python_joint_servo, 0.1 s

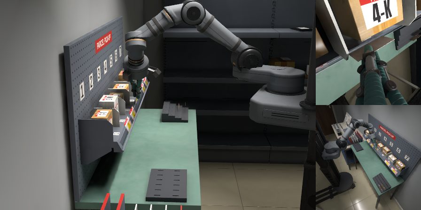R joints 6 -38 44 81 -58 74 -20, 661 72 234, 25 -48 -84, 71 -51 50, 4. Torso joints 827. Camera -175 1602 706, 42 -86 -29, -90 -43 -1
arm.servo_j([0.110, -0.665, 0.764, 1.413, -1.008, 1.299, -0.352])
arm.gripper.move(0.004)
torso.move(0.827)

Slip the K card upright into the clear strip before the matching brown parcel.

arm.servo_j([0.110, -0.664, 0.778, 1.420, -1.009, 1.303, -0.347])
arm.gripper.move(0.000)
